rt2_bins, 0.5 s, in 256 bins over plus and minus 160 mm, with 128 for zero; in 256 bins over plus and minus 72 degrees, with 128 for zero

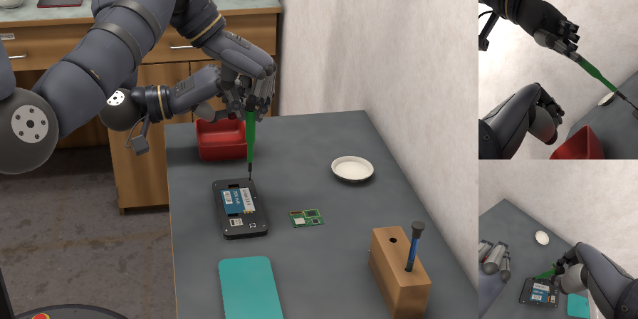R 466 -40 1019, 3 -12 -99, 100 0 3, 2, tips 19 35 124, 18 59 125, 6 45 63, -10 43 56, -22 42 50. L 460 76 963, 84 25 -49, -51 3 -86, 0, tips 21 -44 80, 18 -48 125, 6 -43 74, -10 -40 67, -22 -39 60. Base. Camera 509 -868 1489, -6 83 -56, 100 7 -1

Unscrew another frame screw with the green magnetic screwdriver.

0 128 128 128 128 128 143 255 128 128 128 128 128 128 128 128 128 128 128 128 128 128 128 128 128 128 128 128 128 255 128 128 128 128 128 128 128 128 128 128 128 128 128 128 128 128 128 128
